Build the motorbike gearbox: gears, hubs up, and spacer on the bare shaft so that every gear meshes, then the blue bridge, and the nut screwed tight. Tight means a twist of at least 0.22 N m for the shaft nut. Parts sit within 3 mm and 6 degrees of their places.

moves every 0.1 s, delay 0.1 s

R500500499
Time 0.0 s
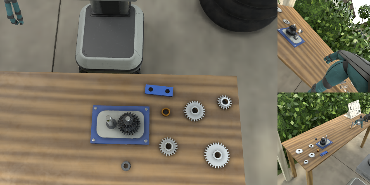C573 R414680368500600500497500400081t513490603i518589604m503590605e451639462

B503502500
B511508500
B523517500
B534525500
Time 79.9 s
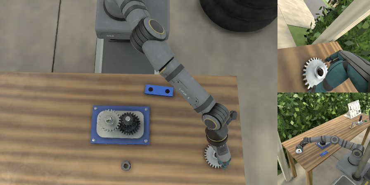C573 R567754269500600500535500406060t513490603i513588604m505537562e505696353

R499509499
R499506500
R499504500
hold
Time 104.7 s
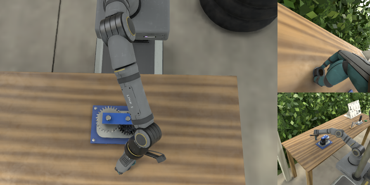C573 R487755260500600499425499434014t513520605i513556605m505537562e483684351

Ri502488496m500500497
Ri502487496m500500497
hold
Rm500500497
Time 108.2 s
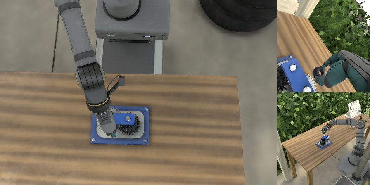C573 R476719290500600499531500405013t513521604i513555605m506537553e446656388

R491502522500482499500
R493502517500486499500
R496501510
R498501504501496500500
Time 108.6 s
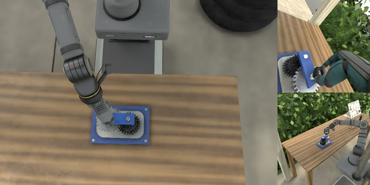C573 R474720296500600499548499412013t513521604i513555605m506537553e439660393

hold
R500500500
hold
hold
R500503500
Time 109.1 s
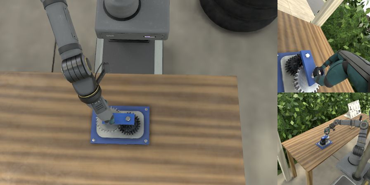C573 R474720296500600500549500413013t513521604i513555605m506537553e438660393

R500507500
R500509500
R500508500
R500506499
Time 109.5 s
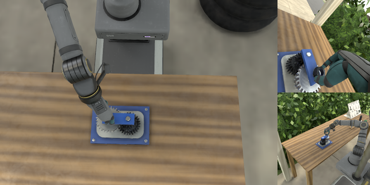C573 R474722296500600500549500413013t513521604i513555605m506537553e438660392

R500505499
hold
R500502500500502500500
R500501500500514500500
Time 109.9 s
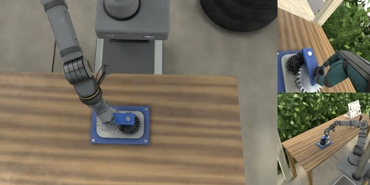C573 R474724296500600500548500412013t513521604i513555605m506537553e438660392

R500501500500528500500e536468506
R500501500501544501500
R500502500501555501500
R499501500500562500500e580468497
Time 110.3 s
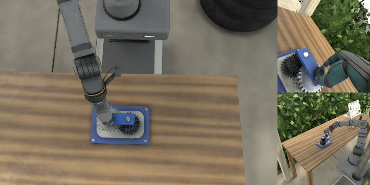C573 R474724296500600502508502400013t511521604i513555605m506537553e456648393

R498500500499564500500
R498499500498564500500
R498499500499562501500
R498500500499554502500
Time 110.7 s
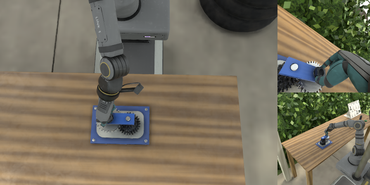C573 R473724296501600500439501421013t511521604i513555605m506537553e472645389

R499500500500544502500t502510498i501490498m500501500
R499500501500528502500t501504499i501497499m500501500
Rt499500500i500501500m500499500
Rt500499500i500502500m500499500
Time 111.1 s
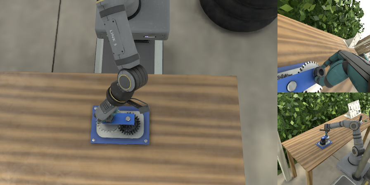C573 R473724296500600500413499451014t511520604i513556605m506538553e473648382

R499500500t500498500i500502500
Rt500498500i500502500
Rt500494500i500506500m500500501
Rt501494500i500507500m500500505
hold
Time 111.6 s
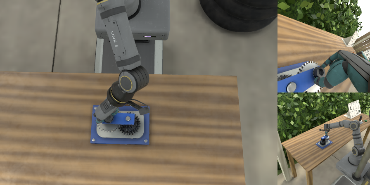C573 R473724296499600500413499451020t511516604i513561605m506537554e473648381

Rm500500505
Rt501499500m500500505
hold
hold
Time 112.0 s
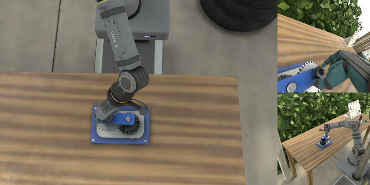C573 R473724296499600500413499451026t512513604i513565605m506536560e473648381

hold
R496500498
R493500496m500500501
R493500490500498499500e493505494
R494500485500495499500e492506491
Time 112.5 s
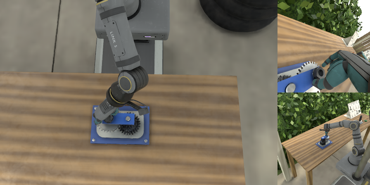C573 R472724296499600500413499451026t512513604i513565605m506536562e473649381

R494499483500493500500e492507491
R491499484500493500500t502504500
R487500488500493500500t502507500
R484500493500493500500t501510500
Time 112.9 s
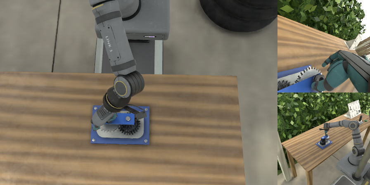C573 R471724291500600500417500445032t513506604i513565605m506536563e470651378

R483500499500493500500t499511500
R484500506500493500500t496513500
R487500511500493500500t493512499
R493501515500492500500
